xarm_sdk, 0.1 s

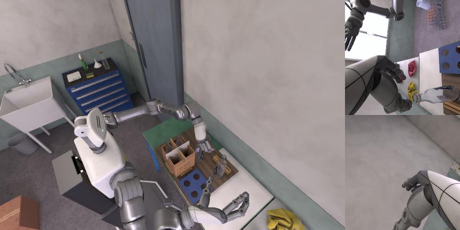R 341 -521 578, 98 21 1, 20 -94 27, 104, tips 9 -10 133, 25 112 135, 7 113 135, -11 113 131. L 536 -292 362, 40 -44 -81, 74 67 0, 50, tips 13 -18 134, 25 -83 136, 7 -83 136, -12 -84 131. Base. Camera 126 -576 1135, 38 57 -73, 78 -62 -8
right.set_servo_cartesian([341.4, -521.2, 578.4, 87.9, -74.3, 104.0])
right.set_gripper_position(850)
right.move_thumb(8.8, -10.0, 133.1)
right.move_index(24.9, 112.3, 134.9)
right.move_middle(6.5, 112.7, 135.3)
right.move_ring(-11.4, 113.1, 131.3)
left.set_servo_cartesian([535.9, -292.2, 361.9, 179.9, 36.3, 132.0])
left.set_gripper_position(407)
left.move_thumb(13.2, -17.6, 134.1)
left.move_index(24.6, -83.3, 136.0)
left.move_middle(6.7, -83.4, 135.7)
left.move_ring(-11.6, -84.4, 131.4)
base.move(0.0, 0.0, 0.0)

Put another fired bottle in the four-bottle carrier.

right.set_servo_cartesian([341.3, -521.2, 578.5, 87.7, -74.2, 104.3])
right.move_ring(-11.4, 113.0, 131.4)
left.set_servo_cartesian([563.9, -337.0, 357.4, 180.0, 38.0, 138.8])
left.set_gripper_position(409)
left.move_thumb(13.6, -17.2, 134.1)
left.move_middle(6.7, -83.2, 135.6)
left.move_ring(-11.5, -84.1, 131.4)
base.move(0.0, -0.1, 0.0)
